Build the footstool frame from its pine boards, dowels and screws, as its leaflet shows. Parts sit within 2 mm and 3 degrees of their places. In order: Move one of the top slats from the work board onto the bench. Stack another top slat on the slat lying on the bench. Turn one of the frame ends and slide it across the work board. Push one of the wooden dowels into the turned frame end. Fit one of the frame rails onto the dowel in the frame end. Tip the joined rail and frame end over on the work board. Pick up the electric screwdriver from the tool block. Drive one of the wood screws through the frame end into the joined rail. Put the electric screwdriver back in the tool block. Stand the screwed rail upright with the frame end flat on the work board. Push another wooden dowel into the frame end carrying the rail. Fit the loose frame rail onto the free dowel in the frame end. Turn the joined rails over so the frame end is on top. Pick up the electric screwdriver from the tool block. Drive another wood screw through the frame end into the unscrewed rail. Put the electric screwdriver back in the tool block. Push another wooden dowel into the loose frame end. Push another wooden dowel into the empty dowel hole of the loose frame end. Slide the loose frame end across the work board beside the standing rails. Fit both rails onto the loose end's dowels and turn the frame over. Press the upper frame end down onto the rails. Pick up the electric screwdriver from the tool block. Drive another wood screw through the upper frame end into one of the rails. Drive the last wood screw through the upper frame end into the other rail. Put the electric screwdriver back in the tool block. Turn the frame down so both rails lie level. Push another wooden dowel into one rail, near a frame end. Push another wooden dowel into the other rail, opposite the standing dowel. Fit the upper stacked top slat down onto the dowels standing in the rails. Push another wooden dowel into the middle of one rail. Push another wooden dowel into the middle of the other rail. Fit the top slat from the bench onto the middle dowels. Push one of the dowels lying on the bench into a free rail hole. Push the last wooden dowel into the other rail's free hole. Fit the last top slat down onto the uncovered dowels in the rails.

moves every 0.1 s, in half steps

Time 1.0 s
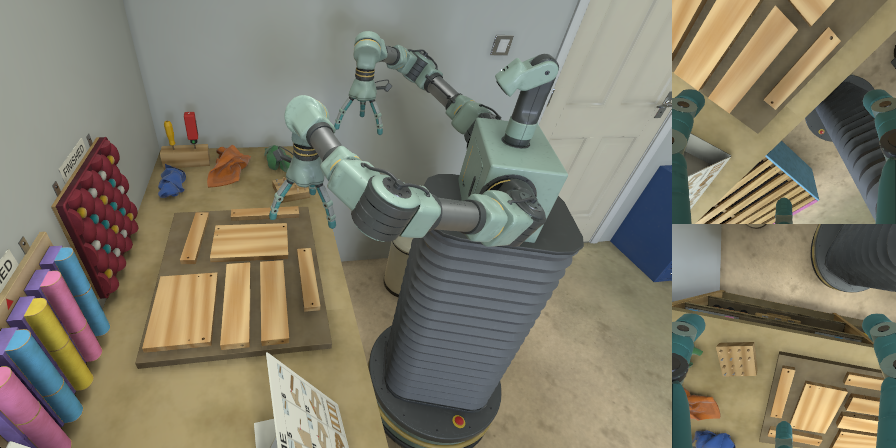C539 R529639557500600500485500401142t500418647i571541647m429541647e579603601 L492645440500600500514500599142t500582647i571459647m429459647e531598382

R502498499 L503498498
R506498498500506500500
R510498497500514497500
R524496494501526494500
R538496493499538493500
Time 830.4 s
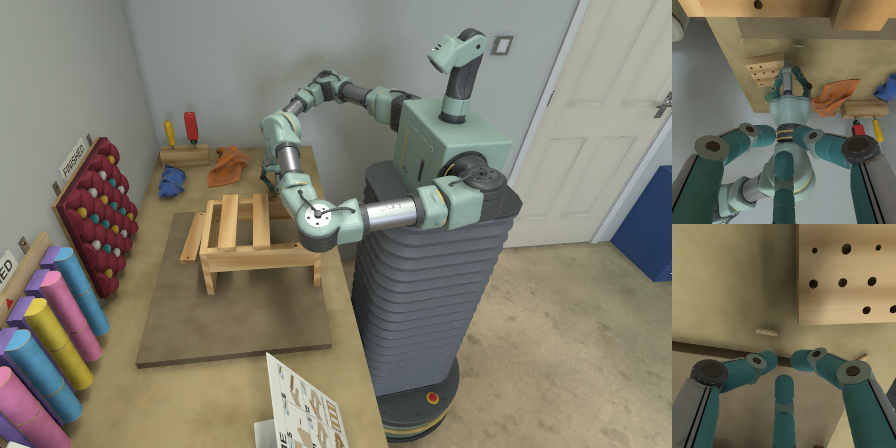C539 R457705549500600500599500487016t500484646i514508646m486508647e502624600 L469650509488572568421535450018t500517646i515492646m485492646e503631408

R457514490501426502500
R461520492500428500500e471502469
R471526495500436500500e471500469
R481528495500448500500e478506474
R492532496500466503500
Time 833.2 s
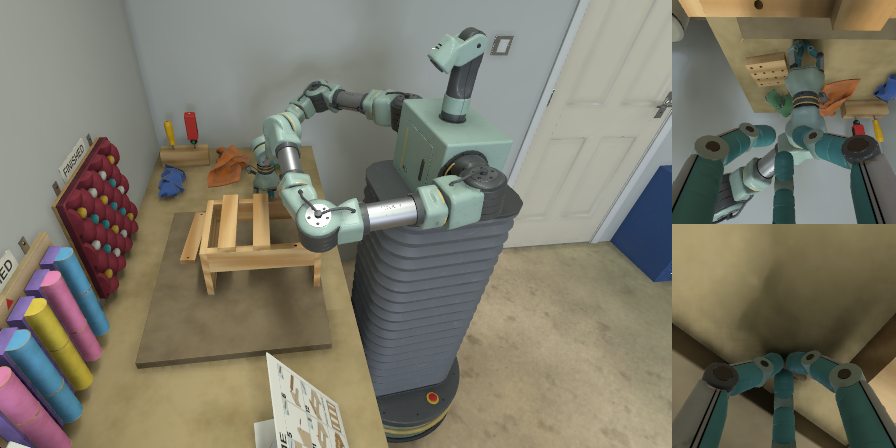C539 R449722548500600500592500539004t500490646i509505647m491504646e495631592 L469650509488572568421535450018t500517646i515492646m485492646e503631408

Rm506497496
Ri495497497m505499498
hold
hold
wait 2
R501498502
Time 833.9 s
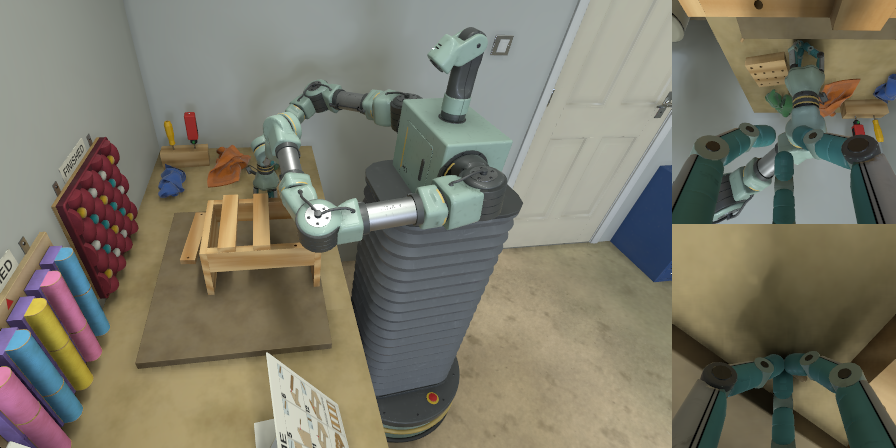C539 R449722548500600500592501539001t500492645i508504645m492503645e495631592 L469650509488572568421535450018t500517646i515492646m485492646e503631408

R498498504
R492498509
R487498513
R482498516
R479498519i495498498m505498498
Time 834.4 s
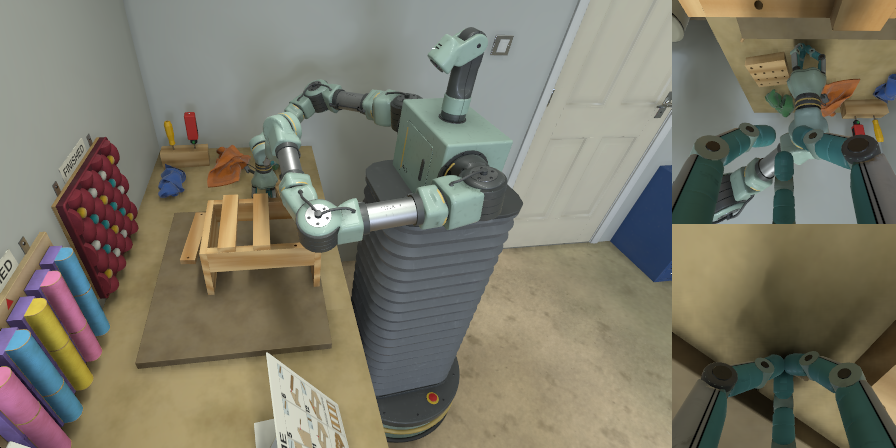C539 R447722550500600500592500539001t500492645i508504645m493504645e495631591 L469650509488572568421535450018t500517646i515492646m485492646e503631408

R479500522
R477500523
R477498523m505498497
R476498521
R479498519
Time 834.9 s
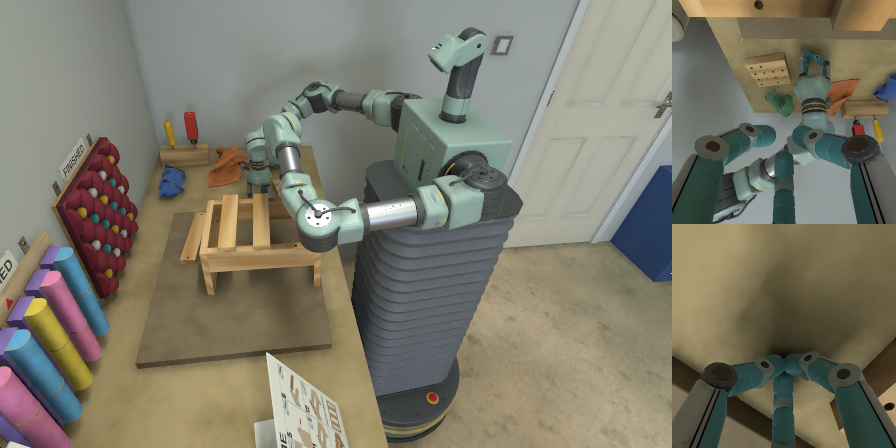C539 R442722554500600500592500539001t500492645i507504645m492504645e494631591 L469650509488572568421535450018t500517646i515492646m485492646e503631408

R482498516
R488498514500500500500
R493498508
R496498505
hold
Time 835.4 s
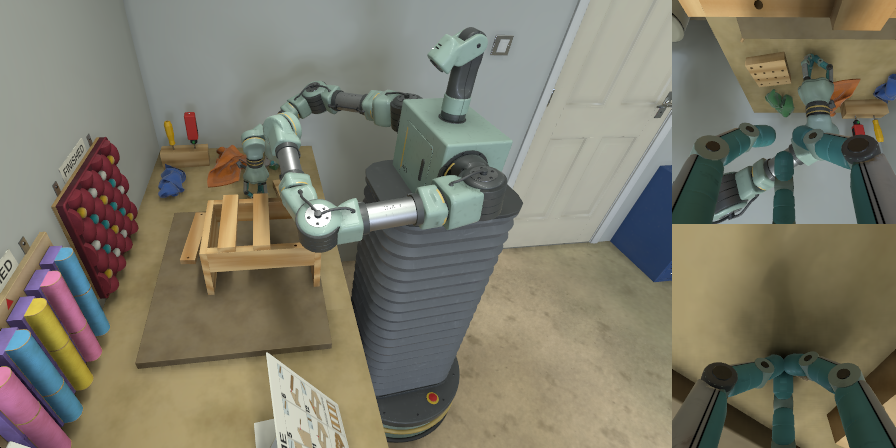C539 R439722557500600499592500539001t500492645i507504645m492504645e493632590 L469650509488572569421535450018t500517646i515492646m485492646e503631408

hold
hold
hold
Rt500499500i499500499m502500499
Rt500494501i504503501m497503501
Rt500491501i508505501m493505501
